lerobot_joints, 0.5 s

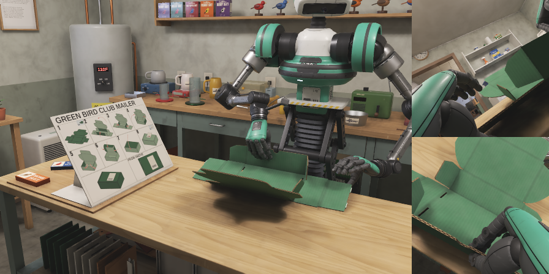R joints 29 29 -49 108 28 -72 54, 441 -23 88, -17 26 -95, 98 10 -15, 0, tips 16 30 123, 24 43 123, 6 44 124, -12 45 120, -28 49 109. L joints -14 43 -19 89 15 37 21, 443 237 58, 75 -42 -51, -45 24 -86, 78, tips 15 0 124, 21 -93 125, 4 -93 125, -13 -94 122, -27 -95 107. Torso joints 361. Base. Camera 1620 444 522, -82 -51 -28, -53 85 0
{"right_j1.pos": 29.3, "right_j2.pos": 29.4, "right_j3.pos": -49.1, "right_j4.pos": 107.6, "right_j5.pos": 28.4, "right_j6.pos": -72.5, "right_j7.pos": 53.5, "right_grip.pos": 0, "right_thumb_x.pos": 16.0, "right_thumb_y.pos": 30.5, "right_thumb_z.pos": 123.3, "right_index_x.pos": 23.8, "right_index_y.pos": 43.0, "right_index_z.pos": 123.1, "right_middle_x.pos": 6.2, "right_middle_y.pos": 43.8, "right_middle_z.pos": 123.7, "right_ring_x.pos": -11.7, "right_ring_y.pos": 45.2, "right_ring_z.pos": 120.5, "right_little_x.pos": -27.6, "right_little_y.pos": 48.9, "right_little_z.pos": 109.3, "left_j1.pos": -14.0, "left_j2.pos": 43.3, "left_j3.pos": -19.3, "left_j4.pos": 89.4, "left_j5.pos": 14.6, "left_j6.pos": 37.5, "left_j7.pos": 20.5, "left_grip.pos": 81, "left_thumb_x.pos": 15.2, "left_thumb_y.pos": -0.3, "left_thumb_z.pos": 124.3, "left_index_x.pos": 21.4, "left_index_y.pos": -93.2, "left_index_z.pos": 125.1, "left_middle_x.pos": 3.8, "left_middle_y.pos": -93.3, "left_middle_z.pos": 124.8, "left_ring_x.pos": -12.7, "left_ring_y.pos": -94.2, "left_ring_z.pos": 121.5, "left_little_x.pos": -27.4, "left_little_y.pos": -94.7, "left_little_z.pos": 107.1, "t1.pos": 360.6, "forward.pos": 0.0, "left.pos": 0.0, "turn_left.pos": 0.0}

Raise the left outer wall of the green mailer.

{"right_j1.pos": 24.7, "right_j2.pos": 31.4, "right_j3.pos": -50.8, "right_j4.pos": 110.4, "right_j5.pos": 19.5, "right_j6.pos": -66.3, "right_j7.pos": 56.2, "right_grip.pos": 0, "right_thumb_x.pos": 16.6, "right_thumb_y.pos": 51.9, "right_thumb_z.pos": 116.0, "right_index_x.pos": 19.0, "right_index_y.pos": 35.2, "right_index_z.pos": 119.2, "right_middle_x.pos": 4.9, "right_middle_y.pos": 38.3, "right_middle_z.pos": 120.8, "right_ring_x.pos": -11.8, "right_ring_y.pos": 42.6, "right_ring_z.pos": 119.6, "right_little_x.pos": -27.6, "right_little_y.pos": 48.9, "right_little_z.pos": 109.3, "left_j1.pos": -6.2, "left_j2.pos": 45.3, "left_j3.pos": -24.0, "left_j4.pos": 87.0, "left_j5.pos": 12.7, "left_j6.pos": 36.0, "left_j7.pos": 25.7, "left_grip.pos": 81, "left_thumb_x.pos": 15.0, "left_thumb_y.pos": -0.3, "left_thumb_z.pos": 124.4, "left_index_x.pos": 21.2, "left_index_y.pos": -92.6, "left_index_z.pos": 125.4, "left_middle_x.pos": 3.8, "left_middle_y.pos": -93.3, "left_middle_z.pos": 124.8, "left_ring_x.pos": -12.8, "left_ring_y.pos": -94.1, "left_ring_z.pos": 121.5, "left_little_x.pos": -27.3, "left_little_y.pos": -94.7, "left_little_z.pos": 107.4, "t1.pos": 360.6, "forward.pos": -0.2, "left.pos": 0.0, "turn_left.pos": 0.0}
